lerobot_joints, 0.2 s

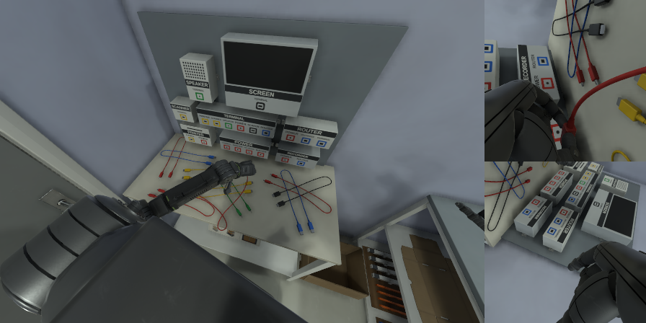R joints 0 42 27 118 84 -66 -103, 501 -361 1203, 90 -8 -42, 9 100 0, 61, tips 13 -11 103, 13 89 104, 5 37 63, -9 34 56, -18 33 50. L joints 3 37 -22 108 19 -44 -34, 519 248 947, 52 38 -76, -58 81 1, 1, tips 15 -30 90, 15 -50 92, 6 -38 53, -8 -35 47, -18 -35 43. Torso joints 882. Base. Head 30 50. Camera 119 38 1548, 56 32 -76, 50 -87 0
{"right_j1.pos": 0.4, "right_j2.pos": 42.2, "right_j3.pos": 27.1, "right_j4.pos": 117.9, "right_j5.pos": 84.2, "right_j6.pos": -66.0, "right_j7.pos": -102.6, "right_grip.pos": 76, "right_thumb_x.pos": 12.7, "right_thumb_y.pos": -10.6, "right_thumb_z.pos": 103.2, "right_index_x.pos": 13.0, "right_index_y.pos": 88.8, "right_index_z.pos": 103.9, "right_middle_x.pos": 4.8, "right_middle_y.pos": 37.0, "right_middle_z.pos": 62.7, "right_ring_x.pos": -8.6, "right_ring_y.pos": 34.0, "right_ring_z.pos": 55.6, "right_little_x.pos": -18.1, "right_little_y.pos": 32.5, "right_little_z.pos": 49.9, "left_j1.pos": 3.1, "left_j2.pos": 37.1, "left_j3.pos": -21.7, "left_j4.pos": 107.8, "left_j5.pos": 19.2, "left_j6.pos": -44.4, "left_j7.pos": -34.3, "left_grip.pos": 1, "left_thumb_x.pos": 14.9, "left_thumb_y.pos": -30.2, "left_thumb_z.pos": 90.4, "left_index_x.pos": 15.4, "left_index_y.pos": -50.1, "left_index_z.pos": 92.4, "left_middle_x.pos": 5.7, "left_middle_y.pos": -37.8, "left_middle_z.pos": 52.9, "left_ring_x.pos": -8.1, "left_ring_y.pos": -35.0, "left_ring_z.pos": 47.0, "left_little_x.pos": -18.4, "left_little_y.pos": -35.1, "left_little_z.pos": 42.7, "t1.pos": 881.7, "forward.pos": 0.0, "left.pos": 0.0, "turn_left.pos": 0.0, "pan.pos": 30.0, "tilt.pos": 49.7}

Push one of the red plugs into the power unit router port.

{"right_j1.pos": 0.4, "right_j2.pos": 42.3, "right_j3.pos": 27.1, "right_j4.pos": 117.9, "right_j5.pos": 84.3, "right_j6.pos": -66.1, "right_j7.pos": -102.6, "right_grip.pos": 75, "right_thumb_x.pos": 12.5, "right_thumb_y.pos": -10.3, "right_thumb_z.pos": 103.3, "right_index_x.pos": 13.8, "right_index_y.pos": 89.0, "right_index_z.pos": 104.3, "right_middle_x.pos": 4.7, "right_middle_y.pos": 36.4, "right_middle_z.pos": 63.2, "right_ring_x.pos": -8.7, "right_ring_y.pos": 34.0, "right_ring_z.pos": 56.1, "right_little_x.pos": -17.9, "right_little_y.pos": 32.5, "right_little_z.pos": 49.8, "left_j1.pos": 20.0, "left_j2.pos": 39.5, "left_j3.pos": -35.4, "left_j4.pos": 90.8, "left_j5.pos": 42.9, "left_j6.pos": -34.6, "left_j7.pos": -53.8, "left_grip.pos": 0, "left_thumb_x.pos": 18.9, "left_thumb_y.pos": -54.9, "left_thumb_z.pos": 70.4, "left_index_x.pos": 21.3, "left_index_y.pos": -23.8, "left_index_z.pos": 70.9, "left_middle_x.pos": 5.7, "left_middle_y.pos": -37.8, "left_middle_z.pos": 52.9, "left_ring_x.pos": -8.2, "left_ring_y.pos": -34.3, "left_ring_z.pos": 47.6, "left_little_x.pos": -18.2, "left_little_y.pos": -35.2, "left_little_z.pos": 42.6, "t1.pos": 881.2, "forward.pos": 0.0, "left.pos": 0.0, "turn_left.pos": 0.0, "pan.pos": 30.0, "tilt.pos": 49.7}
